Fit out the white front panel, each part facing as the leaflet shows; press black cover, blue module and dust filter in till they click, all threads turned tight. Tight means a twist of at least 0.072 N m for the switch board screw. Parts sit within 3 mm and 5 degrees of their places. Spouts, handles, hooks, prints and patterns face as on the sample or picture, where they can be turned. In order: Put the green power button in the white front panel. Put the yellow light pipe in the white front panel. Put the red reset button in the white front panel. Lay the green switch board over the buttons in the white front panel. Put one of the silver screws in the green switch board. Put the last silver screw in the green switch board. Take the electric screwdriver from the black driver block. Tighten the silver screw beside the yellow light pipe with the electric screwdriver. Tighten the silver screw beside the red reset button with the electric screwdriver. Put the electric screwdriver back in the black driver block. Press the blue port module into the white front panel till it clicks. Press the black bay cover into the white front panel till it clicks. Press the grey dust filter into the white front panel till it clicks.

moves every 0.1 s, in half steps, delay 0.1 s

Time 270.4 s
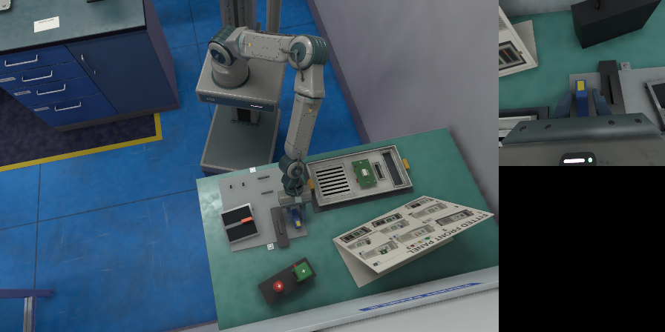C568 R538784313512580441402500480040e541678412

hold
R500500500500500500473
hold
hold
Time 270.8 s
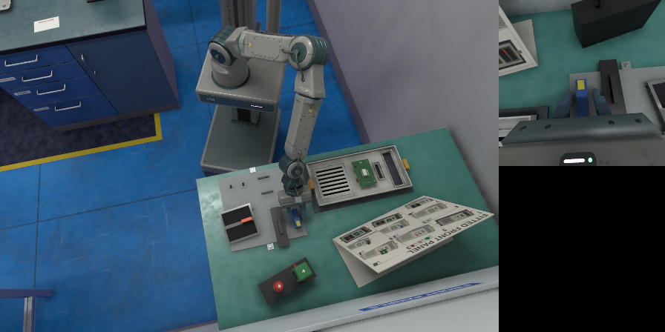C568 R538784313512580441402500480021e541678412

hold
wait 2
R500482500
R500462500
R508432506e469444518
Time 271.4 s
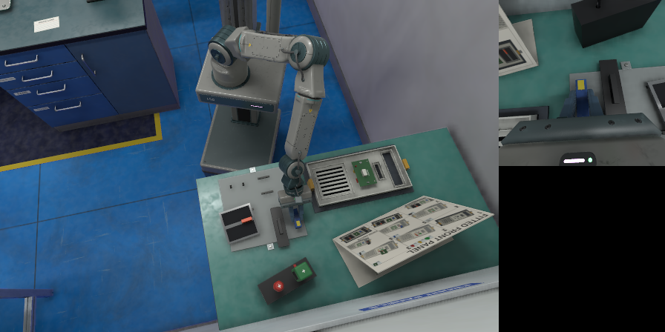C568 R538782313512580441402500480021e539675413

R523416515e474438536
R552424529e501456554
R575450542
R593476551
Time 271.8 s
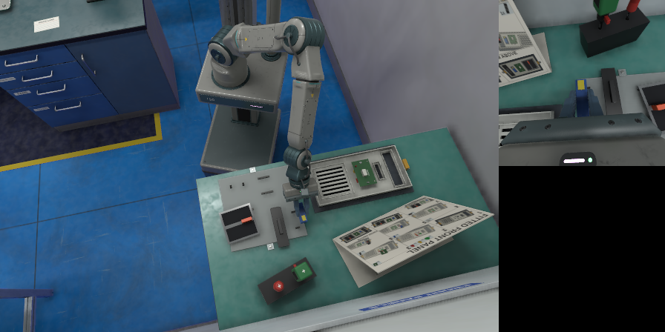C568 R545768317512580441402500480021e538666423

R597490552502500502500
R597496554
R595498555
R595498555
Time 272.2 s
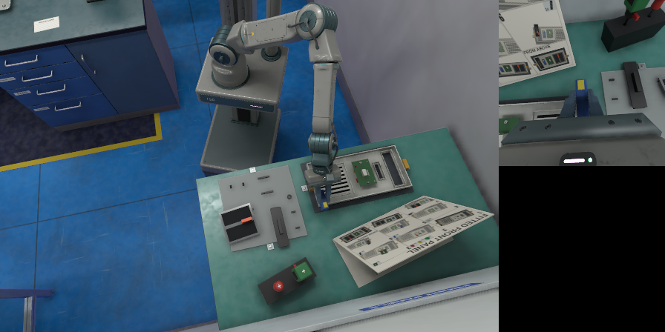C568 R565765328511580442402499480021e551673439

R593498553
R595500553
R595502553
R595504555
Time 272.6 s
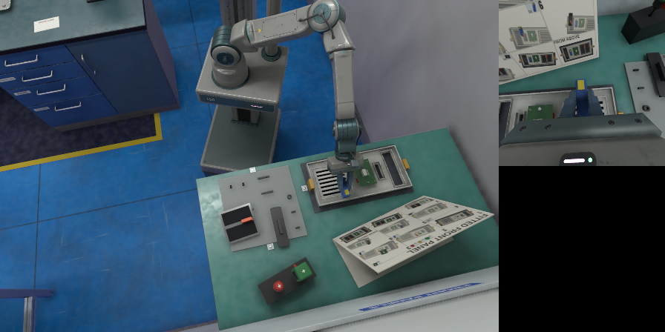C568 R584765339511580441402499480021e560683453

R595504555
R595504555
R597506554
R595512553
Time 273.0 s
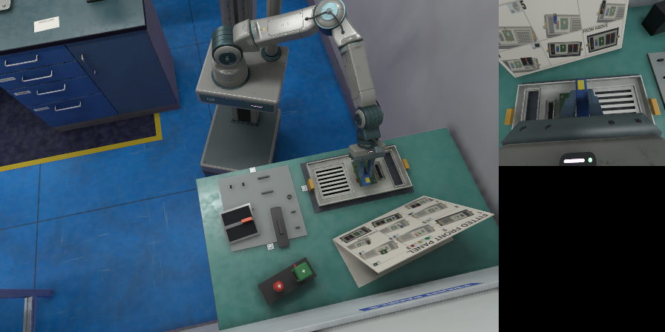C568 R604766350511580441402499480021e566694463

R589522549
R564538536
R537552522
R514550507
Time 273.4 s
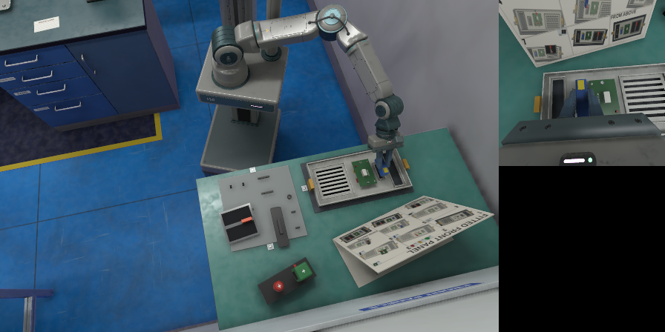C568 R620772359511580441402499480021e569705466

R504540500
R500526500
R498514500
hold
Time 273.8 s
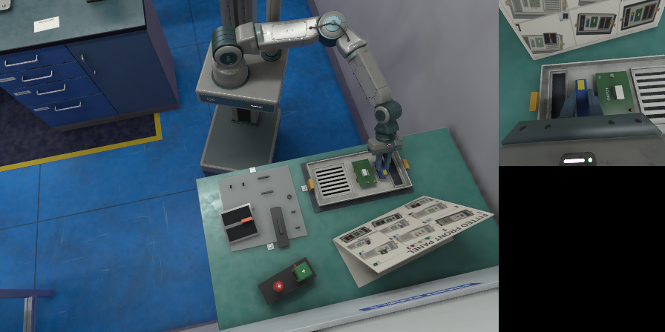C568 R621779359512580441402500480021e570709466

R500500500
hold
hold
hold
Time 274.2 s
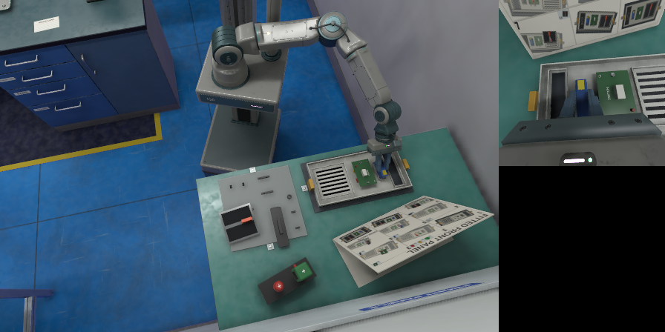C568 R621780360512580441402500480021e570709466

R502500500500502500500
R502500498
R502502498498502500500
R502504500
R502508500
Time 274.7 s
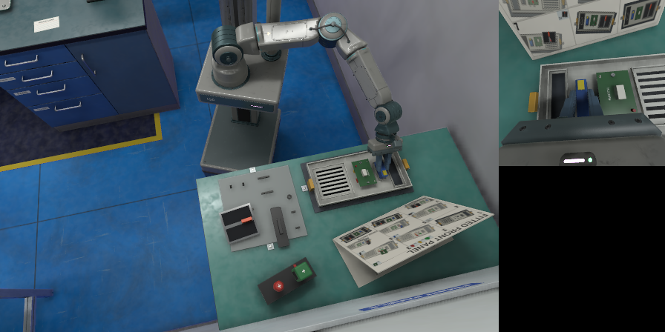C568 R622780359511580440402499481021e570711466

R500512500
R500514500
R502514500
R502510500
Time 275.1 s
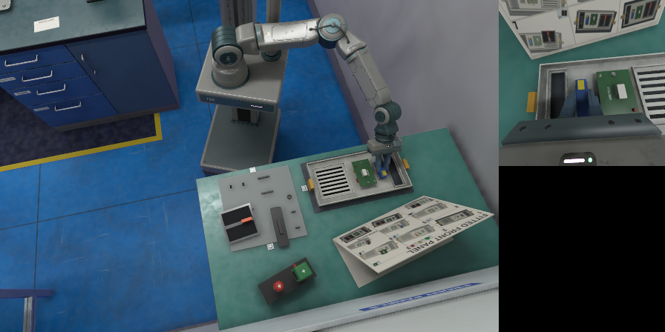C568 R622781359511579440402499481021e570711466

R502510500
R502510500
hold
hold
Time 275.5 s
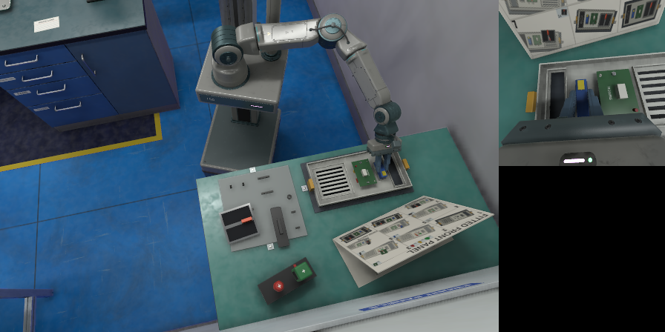C568 R622782359511579440402499481021e570712466

hold
R502508500
R502514500
R502516500
R502522500
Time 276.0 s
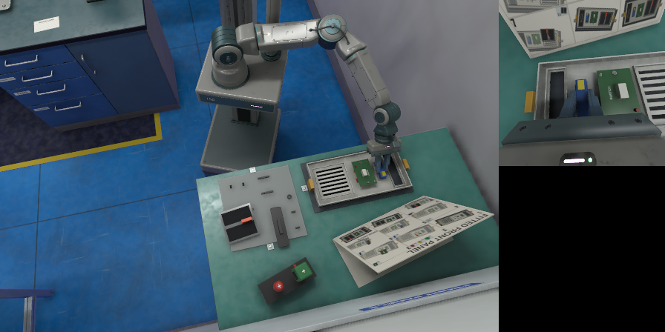C568 R622782359511579440402499481021e570712466

R502526500
R502530500
R502536500
R502540500
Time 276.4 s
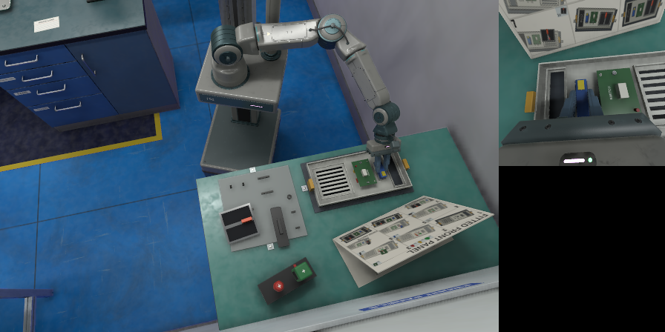C568 R622782359511579440402500481021e570712465

hold
hold
hold
R502534500
R502526500
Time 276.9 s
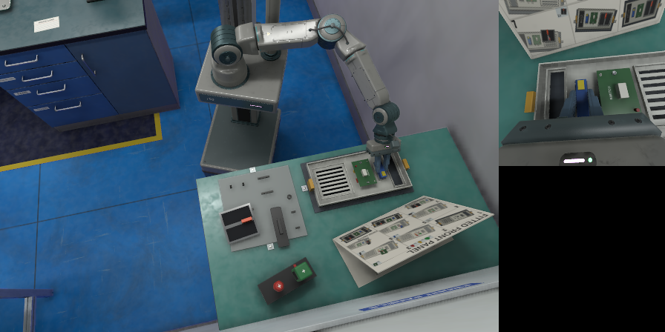C568 R622782359512578439402500481021e570713466

R502520500
R502512500
R502504500
R502500500
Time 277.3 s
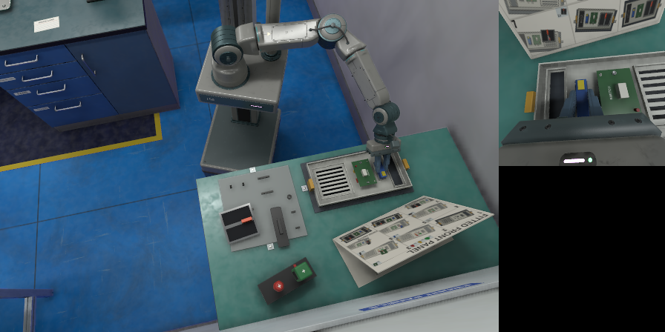C568 R622782359511579439402500481021e570712466

R502498500504500500500
hold
hold
R500502498
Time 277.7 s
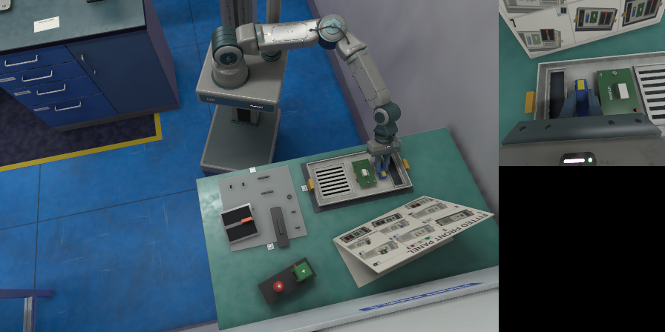C568 R622782359511580440402499481021e570712466

R500506498500500500510
R500506498500500500508
R500500500
R500482500
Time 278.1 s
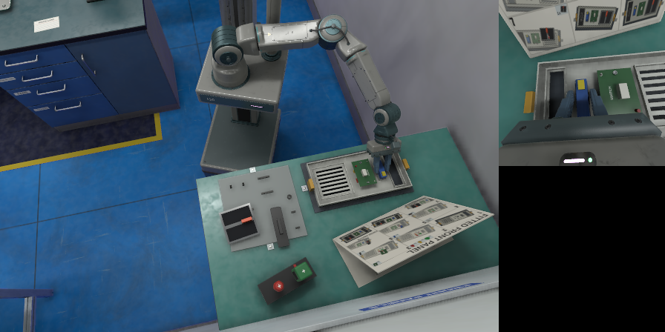C568 R622783359511580440402499481029e570712465

R496462498
R481440489
R461426480
R434440468
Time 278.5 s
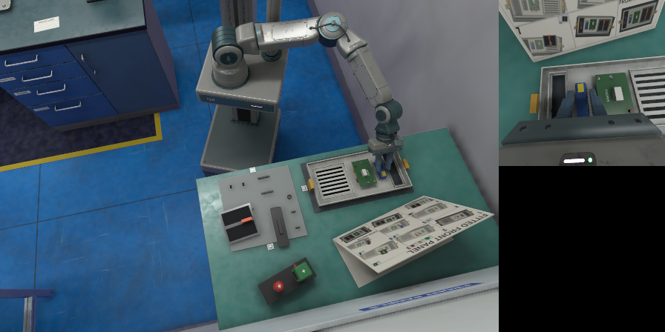C568 R620774358511579440402499481029e569704466

R413466455
R403488448
R401492446
R401494448
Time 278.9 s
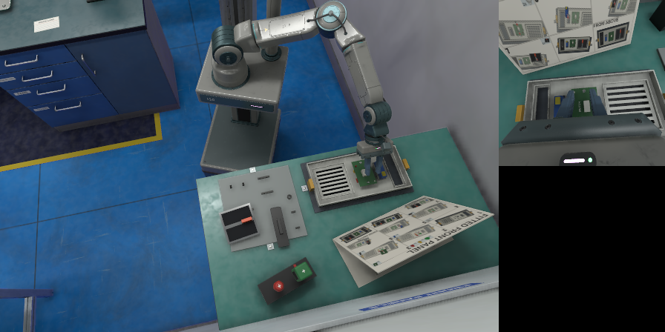C568 R602767348511580441402499481029e565691460

R399494448
R401496448
R401496448
R401498448
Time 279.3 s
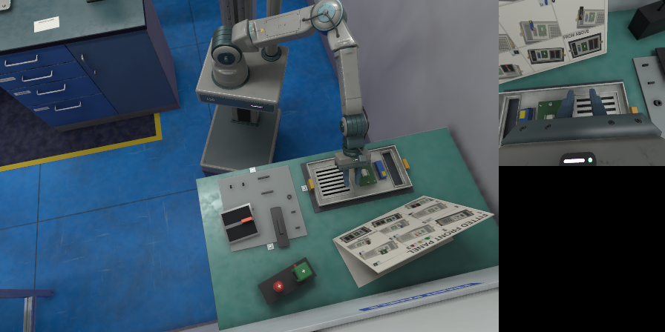C568 R581766338511580441402499481029e558679448

R399498448
R399500448
R399500448498502498500
R401502446
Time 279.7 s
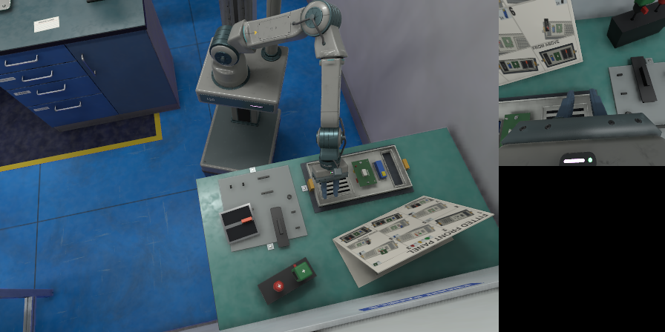C568 R561766327511580441402499481029e546669432

R399502446
R399504448e436480430
R399504448e444490439
R403510450
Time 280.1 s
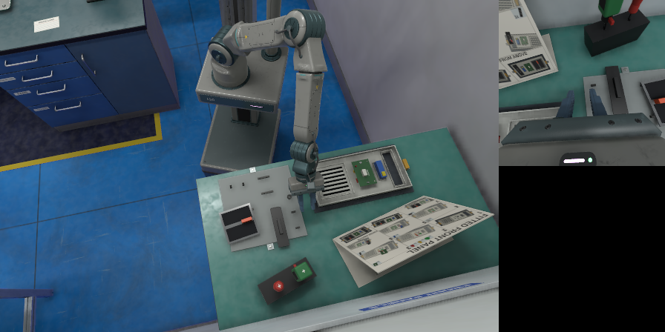C568 R540767316511580440402500482029e532664417

R407518451
R430536464
R457550477
R481552489
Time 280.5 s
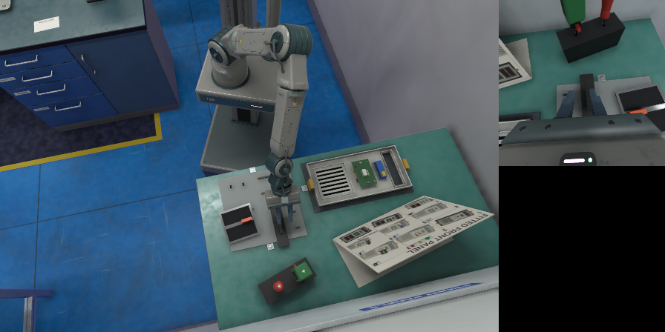C568 R523773307511580441402500482029e526668406

R496544496
R500526500
R500514502
hold
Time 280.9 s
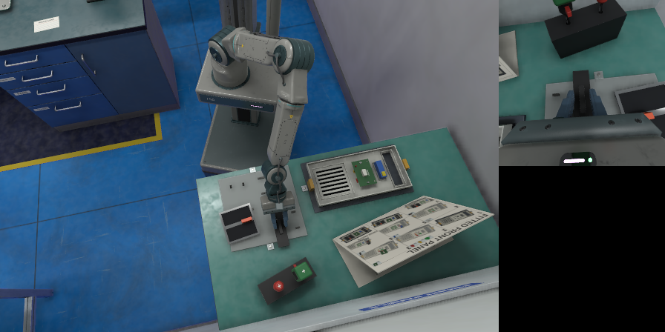C568 R522780306511580440402500482029e529673404

hold
R500500500
R498500500
hold
hold
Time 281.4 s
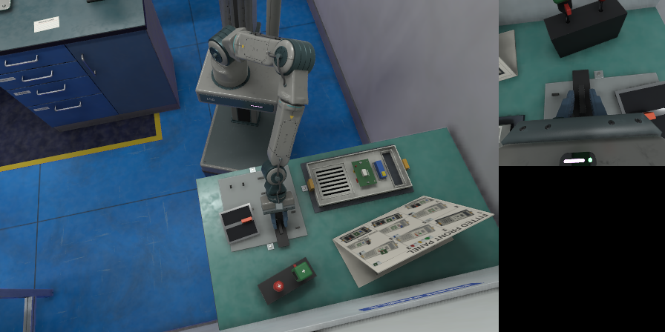C568 R522781307511580440402500482029e529673404

R500500500
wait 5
R502500502
hold
hold
hold
R502508500
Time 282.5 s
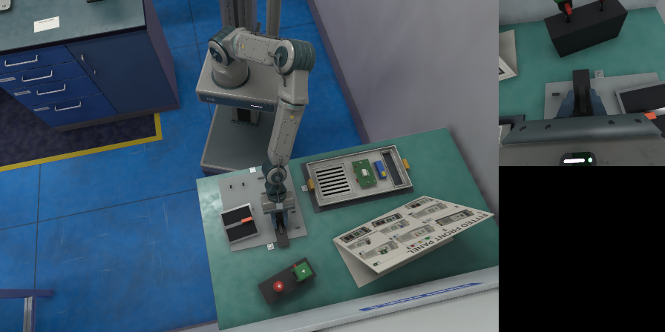C568 R522781307511580440402500482029e529674404

R504516500498500500500
R504522500
R502522500
R498518500
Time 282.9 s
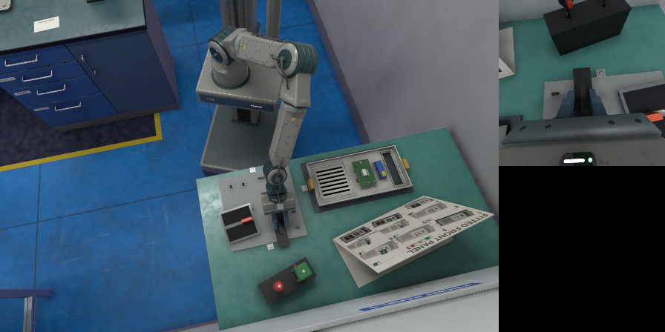C568 R523785307511579440402500482029e532677404

R498512500
hold
hold
R500500500
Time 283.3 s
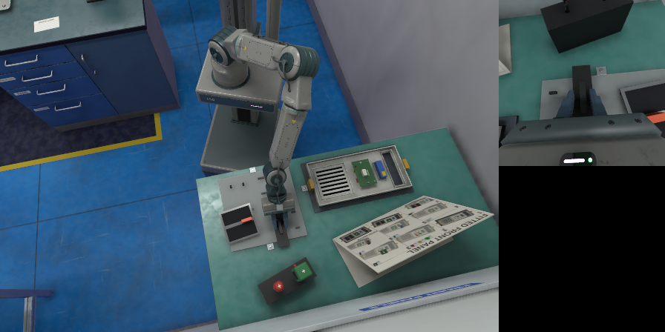C568 R523786307511579440402500482029e533679403

R500502500500502500471
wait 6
R498498500
hold
hold
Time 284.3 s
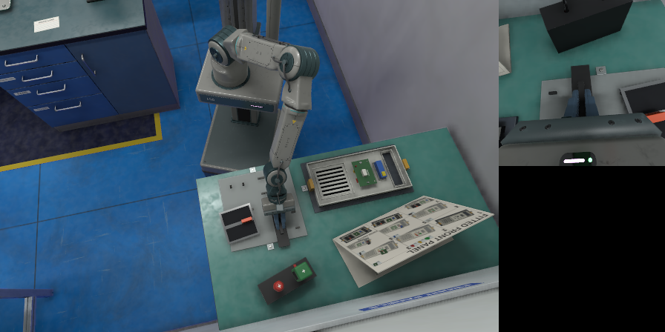C568 R523786307510579440401500483011e533679403

R498500500
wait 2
R500480500
R502458502e483466511
R510428505e469440524
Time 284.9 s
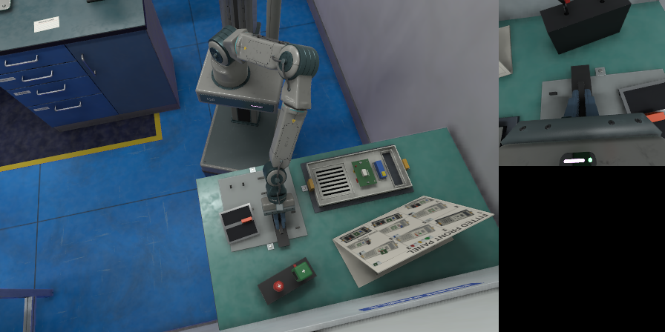C568 R523783307510579440401500483011e531675404

R525412515e464426534
R556424527500498500500e479434545
R583452541e507460550
R601480548e537486556
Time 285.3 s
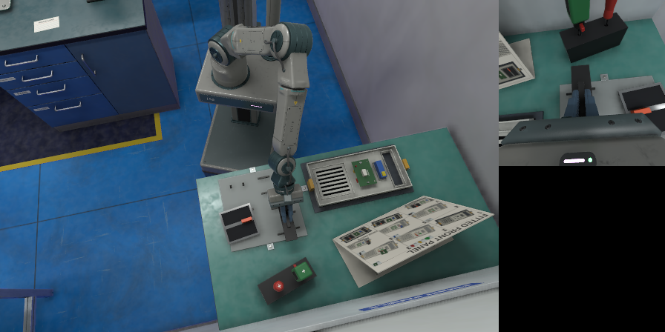C568 R533768312511579440402500482011e527663413

R605490550
R605496552
R605498552
R605498552
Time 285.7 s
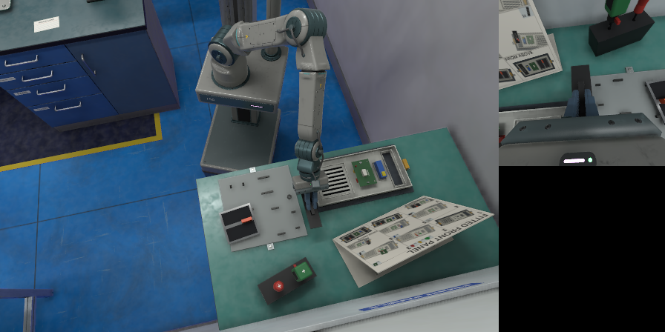C568 R554767322511579440402500482011e541666427

R603496550500500500500
R601498550
R603500550
R603502552
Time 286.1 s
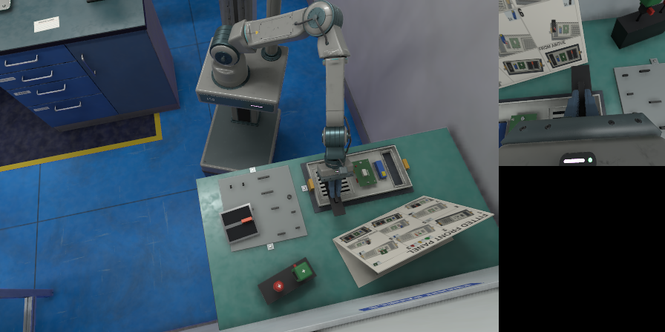C568 R576766333511579439402499482011e556678444

R603502552
R601502550
R603502550502498500500
R603504550
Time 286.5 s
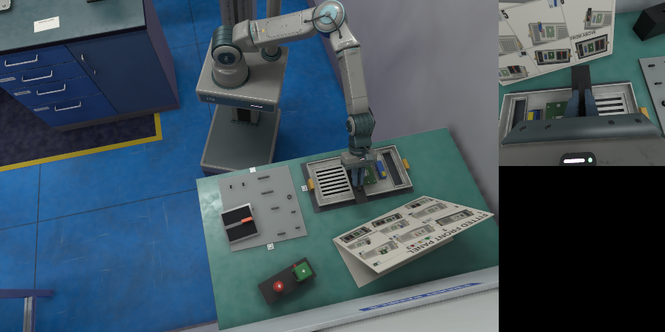C568 R597766343511579440402499482011e564690457

R601504550
R603506552
R603506552
R603508550
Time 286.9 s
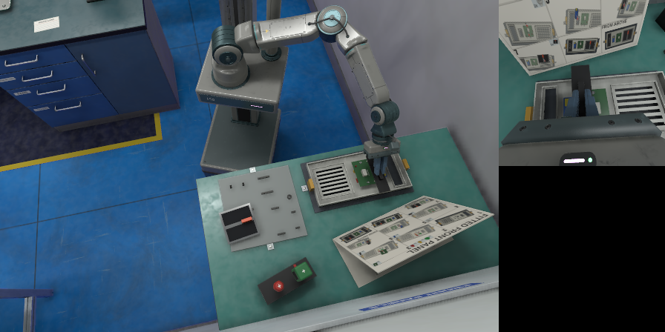C568 R619768354511579440402499481011e568703463

R597514546
R574534538
R547552523
R523554511
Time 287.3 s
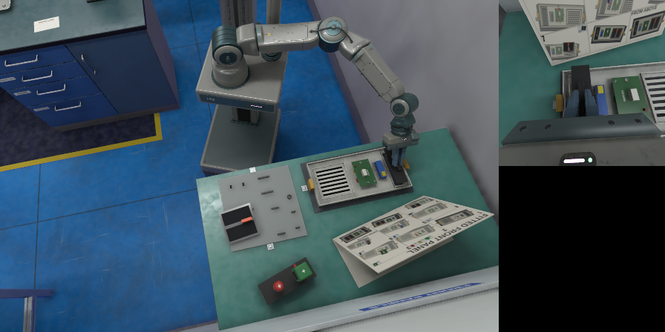C568 R635774362511579440402499481011e570714462

R506544502
R498528498
R498516498
R500504500
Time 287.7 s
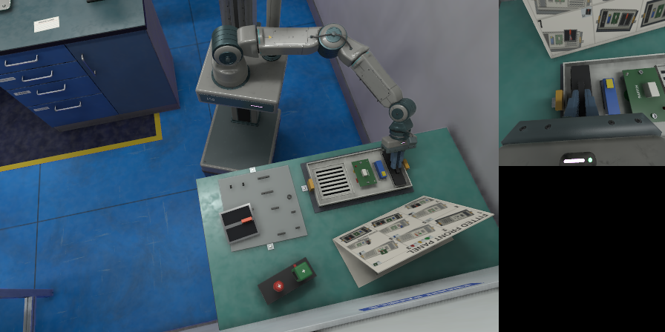C568 R635781362511579440402500481011e571718461

R500500502
R500498502
hold
hold
R500502502
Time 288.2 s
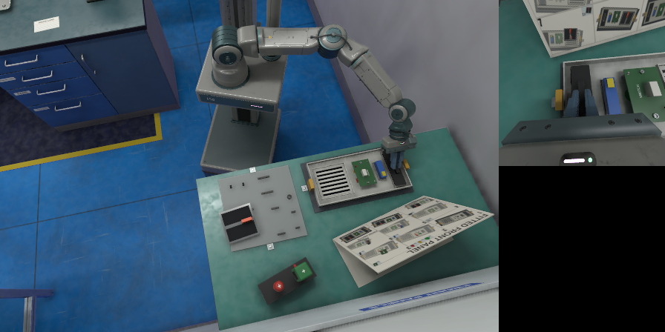C568 R636781362511579440402500481011e571718461

R500504504498498500500
R500506504
hold
R498504498
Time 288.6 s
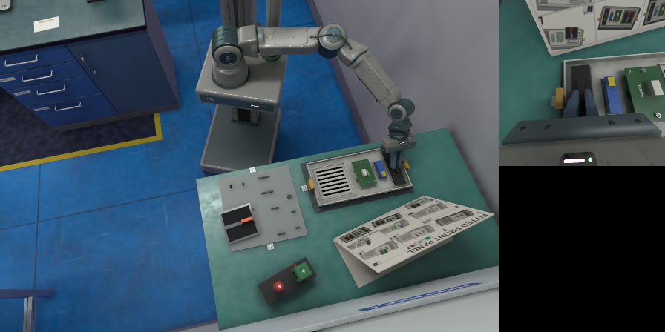C568 R636782363512578439402499480011e571719462

R498506498
R500508500
R500508500
R500506500
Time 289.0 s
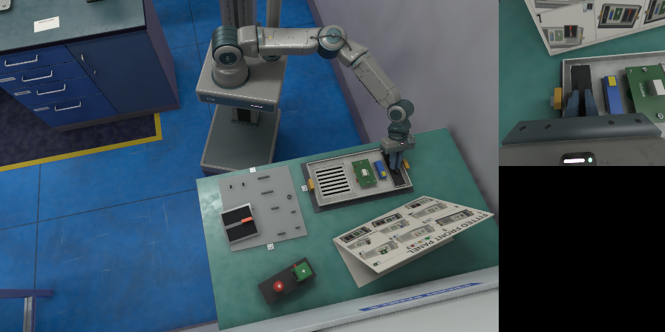C568 R636783362512578439402499480011e571720462

R500504500
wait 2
R500506500
R500510500
R500514502
